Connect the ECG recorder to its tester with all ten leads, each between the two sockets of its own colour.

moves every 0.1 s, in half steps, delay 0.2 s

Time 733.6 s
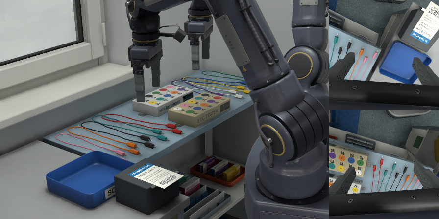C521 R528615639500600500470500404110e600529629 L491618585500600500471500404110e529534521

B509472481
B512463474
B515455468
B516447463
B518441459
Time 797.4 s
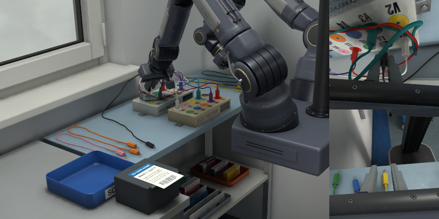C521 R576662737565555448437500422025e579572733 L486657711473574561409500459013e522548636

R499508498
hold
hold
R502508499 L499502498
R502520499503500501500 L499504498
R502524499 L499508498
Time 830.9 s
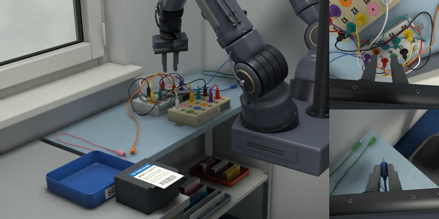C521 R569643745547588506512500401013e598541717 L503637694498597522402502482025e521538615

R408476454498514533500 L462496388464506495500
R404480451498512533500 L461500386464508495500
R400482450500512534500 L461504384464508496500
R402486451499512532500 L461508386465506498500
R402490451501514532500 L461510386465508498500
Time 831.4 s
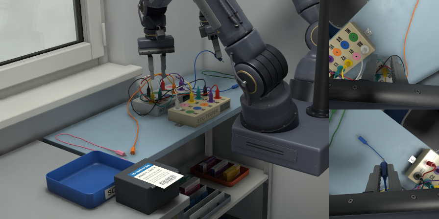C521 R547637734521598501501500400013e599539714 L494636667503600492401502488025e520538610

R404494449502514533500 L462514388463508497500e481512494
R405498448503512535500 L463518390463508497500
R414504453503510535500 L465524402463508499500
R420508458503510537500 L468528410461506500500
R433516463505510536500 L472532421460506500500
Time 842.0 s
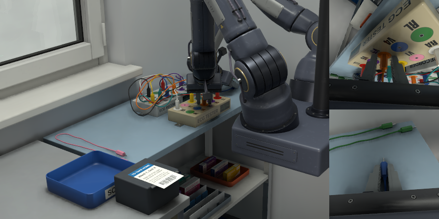C521 R566673753561556556568499427013e564569715 L533663685504582557400501505025e529539629

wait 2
R502468499498500505500 L501470491496500500500
R499434498491500510500 L500442483489500500500
R498416490483502517500 L496430474481496501500
R494416485477504524500 L489436470470494501500
R487422477471506526500 L480446463464490501500
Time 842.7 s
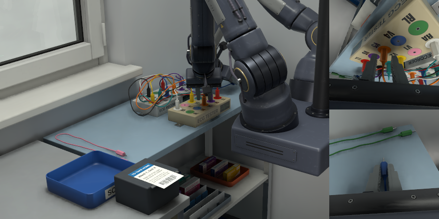C521 R566664753558562553568499427013e573557715 L532655683503585552400501505025e529534614

R481434467471506524500 L474456454464486501500
R475444452471506524500 L469466447466484500500
R468452439471508524500 L462474439467484498500
R460462428471508524500 L456482433469482497500
R452466418471508524500 L450486429471480496500
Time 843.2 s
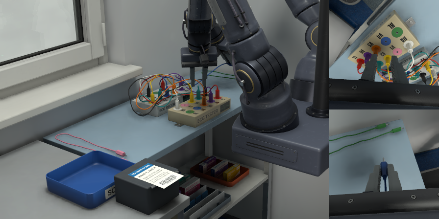C521 R562647745544583534565496424013e592544716 L526643673499597526400501494025e529531601

R450472408471506524500 L445492422470478494500
R446476403471506524500 L442496419470478494500
R444480397471506526500 L437498417472478494500
R444486397473506525500 L437500417474478493500
R444490393474504527500 L435504413473476491500
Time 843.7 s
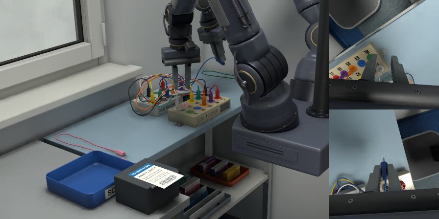C521 R547638720523597504562488422013e600538714 L510639651502600496404501473025e528532595

R447496398475504529500 L437506417472476489500
R453502409475504531500 L437508419472478489500e460522509
R457508416477504534500 L437510417472478489500
R467516429479504536500 L440514420474478487500
R475522441481506535500 L442516426475478486500
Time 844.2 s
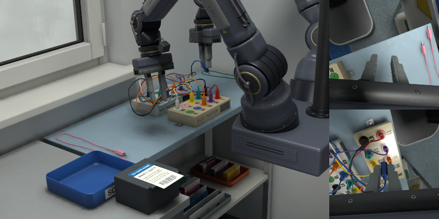C521 R533636693496598480562487423013e601538714 L492641628516595473412501452025e519536596

R482532453484506536500 L445518429475480484500
R491540465488506537500 L452520435474480482500
R499552479491508533500 L457526443474482482500
R502556489494508528500 L462532450475484479500
R502554495496504517500 L471538462475486479500
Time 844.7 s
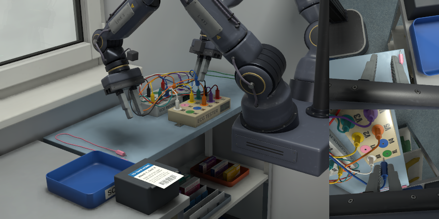C521 R527645680464588468561496421013e602541719 L477646609537582457424501436025e504549603

R503548497 L479542472475488479500
R504530499 L487548482476492477500
R502510499 L491554488479496478500
L498552494487498488500
L501544497494500496500
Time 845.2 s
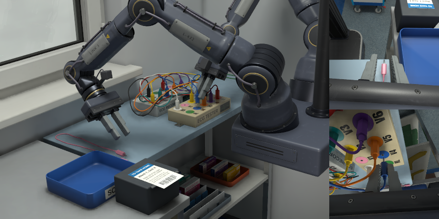C521 R527656678455583466559499419013e596546723 L470658601558561446431501427025e490572611

L502524499
hold
hold
L503498501
hold
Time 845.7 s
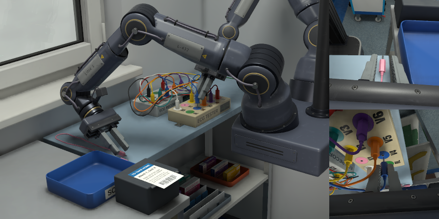C521 R527656679455583466559499419013e596546723 L470666601560556443431500427025e487578613

hold
R503502501 L503510501500498500500
R501506502501500502500 L503520503498496501500
R500508500 L501524502
R502508499 L500522500
R502510499 L502520499
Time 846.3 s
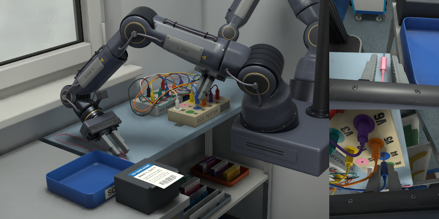C521 R527658679454583467559500419013e595547723 L470670601561556444433500426025e486581614

R502512499 L503514501
R503514501502500499500
R504516500503500497500 L502502499500500500475
R505518502
R505524502502500495500 L502498499
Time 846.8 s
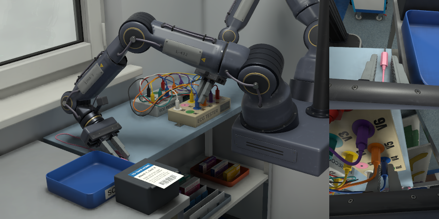C521 R527660679455583467559501420013e592548723 L470673601561556444433500426025e486584614

R505524502
R505522502
R505524502
R505520502500502496512
R504510500501502497500
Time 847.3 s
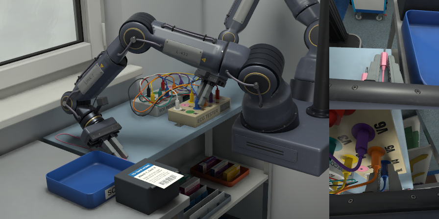C521 R527662679455583467560501420014e591550723 L470673601561556444433500426013e486584614

R503502501500502500500
R502500499
R500496500500500500500
hold
R502498499
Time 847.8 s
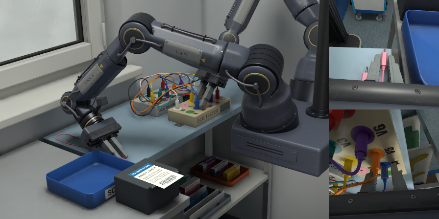C521 R527663679455583467559500419025e591550723 L470673601561556444433500426013e486584614

hold
hold
hold
R508470503501500497500 L504466500506500504500
R514442510502498493500 L505434502510500509500
R520430514504496481500 L507416508517500517500
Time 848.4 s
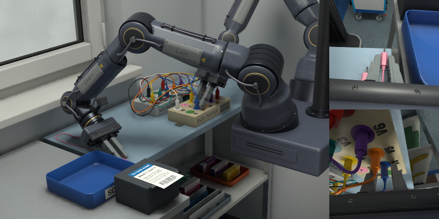C521 R527660679455583467559500419025e593548723 L470671601561557445433500426013e487581613

R523434521506496470500 L512416515525500521500
R528440530509500467500 L516424526530500523500
R535448540511504466500 L523434538531500520500
R544456554513508465500 L529442555533502520500
R551468566513510467504 L536452568534504517500
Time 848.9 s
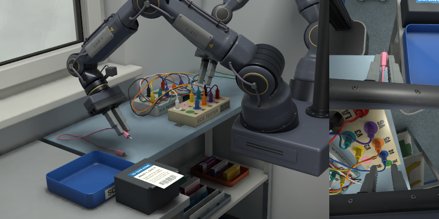C521 R533645685475593472559491420025e603539717 L473652605549576458432504427013e497559605

R557476577514512469500 L543460580535506514500
R563482587516514468500 L549466589537508512500
R564490591517514470500 L551470596537510512500
R564496591515514473500 L552476598534510511500
R565498593514514475500 L553480602534510511500
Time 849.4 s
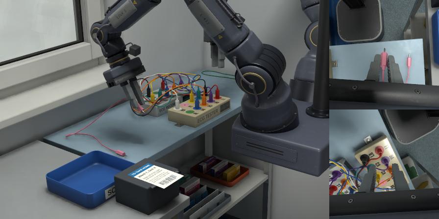C521 R549637707503599486545486412029e611534713 L484640629534593486426518435013e514540596

R564500591512512476500 L553484602531512509500
R564504589512512476500 L553488600531512509500
R563508587514512475500 L551492600532512511500
R564508589514514475500 L553496600531514514500
R561510588514512475500 L553502595532514516500
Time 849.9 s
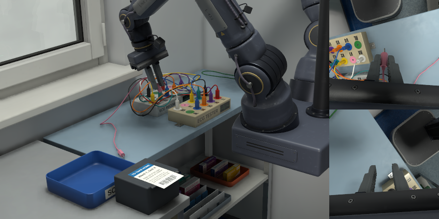C521 R566638732525597497530489405029e612536715 L499636657524596512417527451013e520536595

R564512589513512474500 L550506588531512520500
R563516587513512474500 L545512579530510523500
R560520584513512472500 L539520562529508525500
R554524580512510470500 L533526547526504529500
R548528571511508468500 L525530533522498530500
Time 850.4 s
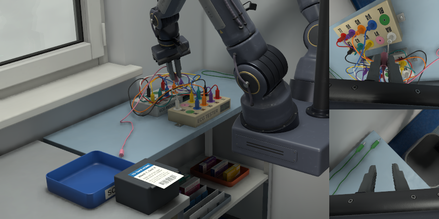C521 R582642756548588503517494402029e606541722 L511639679509593536408521467013e523534600

R541532557509506469500 L519532521520494529500
R532536544509506469500 L518538513516494526500
R523540532508504471500 L515540507512494521500
R515546522506504472500 L508540503509494518500
R509554514506502470500 L501542502
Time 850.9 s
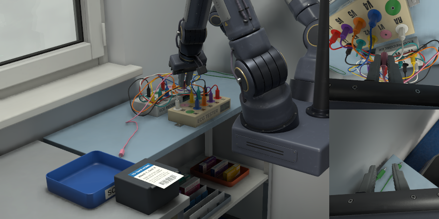C521 R592650771570571506509499400029e595552729 L516648685486586550406505466013e533531613

R507558506503500475500 L499538498501498504500
R503554501501500487500 L499520496
R502538499
R501518497
hold
